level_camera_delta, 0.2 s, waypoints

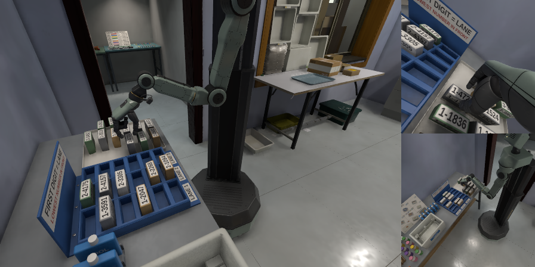R -342 480 757, 1 100 0, -91 1 -42, 22, tips 19 28 149, 20 85 150, 8 53 89, -13 49 79. Base. Camera 587, 0 54 84, 100 1 0

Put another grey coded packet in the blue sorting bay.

R500518500500500500501t500500500i500501500m500500500r500500500 B500500501
